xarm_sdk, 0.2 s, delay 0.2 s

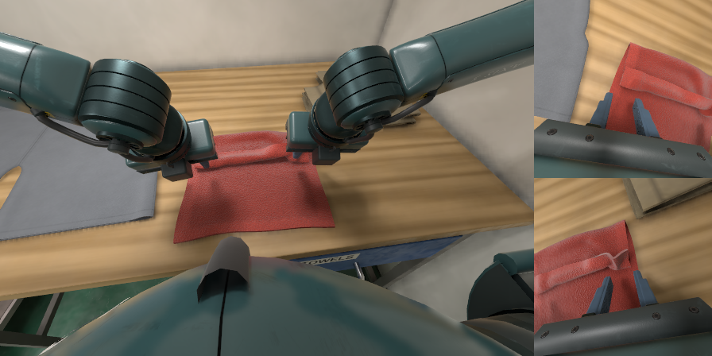R 400 -134 887, 50 -1 -87, -11 -99 -5, 36. L 400 87 886, 49 0 -87, 9 -99 6, 35. Base. Head -8 50. Camera 106 -11 1177, 64 -9 -77, -14 -99 0
right.set_servo_cartesian([399.8, -133.6, 886.6, -176.7, -29.9, -7.8])
right.set_gripper_position(278)
left.set_servo_cartesian([399.5, 86.7, 886.0, 176.3, -29.2, 7.2])
left.set_gripper_position(274)
base.move(0.0, 0.0, 0.0)
head.move(-8.0, 50.0)

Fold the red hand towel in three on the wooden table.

right.set_servo_cartesian([380.0, -133.2, 916.9, -180.2, -14.2, -1.3])
left.set_servo_cartesian([380.0, 94.3, 916.1, 180.2, -13.9, 0.4])
base.move(0.1, 0.1, 0.0)
